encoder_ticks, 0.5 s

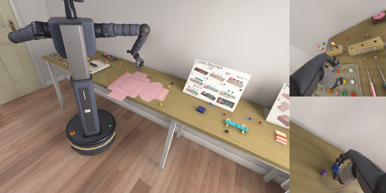R joints 70 119 -127 122 7 -43 117, 183 -581 26, 0 1 -100, 48 -87 0, 22, tips 15 29 124, 23 66 126, 6 66 125, -10 40 62, -21 40 56. L joints 62 50 -71 106 53 -59 33, 564 173 133, 0 0 -100, -91 42 0, 30, tips 14 -24 124, 24 -69 125, 6 -70 125, -10 -40 66, -22 -39 59. Torso joints 727. Base. Camera -1246 -94 723, 75 -31 -59, -33 -94 8
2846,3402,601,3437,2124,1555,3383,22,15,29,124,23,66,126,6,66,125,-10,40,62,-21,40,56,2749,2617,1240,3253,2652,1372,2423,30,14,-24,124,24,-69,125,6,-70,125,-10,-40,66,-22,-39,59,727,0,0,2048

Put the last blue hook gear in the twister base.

2836,3302,747,3540,2275,1355,3343,7,16,34,123,23,62,125,6,63,124,-11,41,59,-21,41,53,2749,2617,1240,3253,2652,1372,2423,30,14,-25,125,24,-68,125,6,-70,125,-10,-40,65,-21,-39,59,727,0,0,2048
